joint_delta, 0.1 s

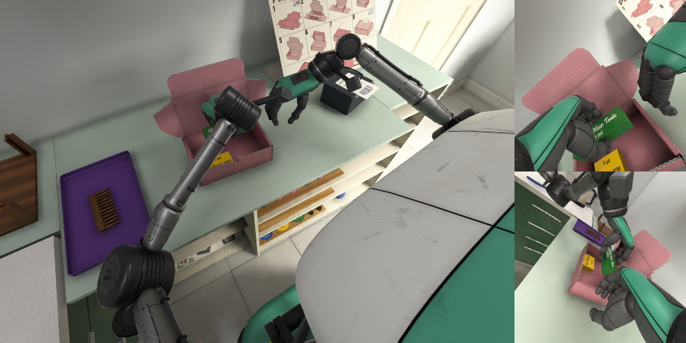R joints 66 52 -41 99 100 -75 -34, 524 -156 1003, 5 17 -99, 32 93 17, 26, tips 15 26 124, 21 68 125, 4 68 126, -12 68 122, -27 70 110. L joints 73 16 -55 102 26 -95 53, 569 -19 1016, 18 -2 -98, -98 10 -18, 31, tips 16 -20 125, 21 -67 125, 4 -67 125, -13 -67 122, -27 -67 110. Torso joints 225. Base. Camera 144 133 1464, 49 -26 -83, -50 -86 -3

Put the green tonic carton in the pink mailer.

R500500500501499500501501t500500500i501500501m500500500r500500500l500500500 L492507497509490515501485t498481496i500510498m500504499r500503499l500501500 B500500500
